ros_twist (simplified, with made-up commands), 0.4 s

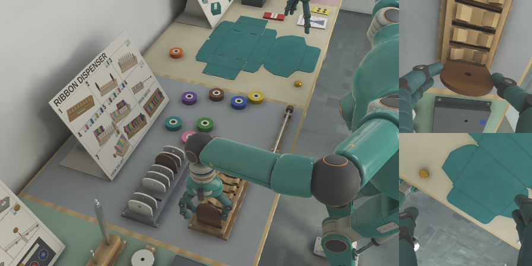R 380 -401 983, 0 0 -100, 57 -82 -1, 126, tips 0 -75 146, 12 74 147, -12 74 147. L 471 459 855, -8 1 -100, -99 -9 8, 71, tips 0 43 145, 12 -37 146, -12 -53 147. Base. Camera 284 1079 1750, 23 -69 -68, -95 -31 -1

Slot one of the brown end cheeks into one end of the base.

right_twist: {linear: {x: 0.000, y: 0.000, z: 0.000}, angular: {x: 0.00, y: 0.00, z: 0.00}}
right_gripper: {position: 0.126}
right_thumb: {thumb_x: 0.000, thumb_y: 0.000, thumb_z: 0.000}
right_index: {index_x: 0.000, index_y: 0.000, index_z: 0.000}
right_middle: {middle_x: 0.000, middle_y: 0.000, middle_z: 0.000}
left_twist: {linear: {x: 0.005, y: 0.002, z: -0.015}, angular: {x: 0.00, y: 0.00, z: 0.00}}
left_gripper: {position: 0.056}
left_thumb: {thumb_x: 0.000, thumb_y: 0.000, thumb_z: 0.000}
left_index: {index_x: 0.000, index_y: 0.000, index_z: 0.000}
left_middle: {middle_x: 0.000, middle_y: 0.000, middle_z: 0.000}
cmd_vel: {linear: {x: 0.000, y: 0.000}, angular: {z: 0.000}}
